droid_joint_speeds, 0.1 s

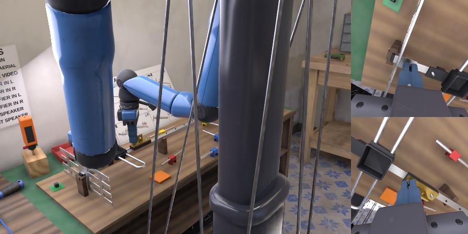R joints -9 6 97 0 -104 -36, 469 -156 132, 0 0 -100, 70 -71 0, 4. L joints -25 12 88 0 -100 36, 470 34 120, 0 -1 -100, 19 -98 1, 3. Torso joints 829. Base. Camera -421 512 666, 65 -65 -38, -72 -69 -4

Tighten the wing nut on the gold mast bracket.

[-0.02, 0.04, -0.06, -0.04, -0.05, 2.15, 0.93, 0.01, 0.00, 0.00, 0.01, 0.00, -2.02, 0.93, 0.000, 0.000, 0.000, 0.00]
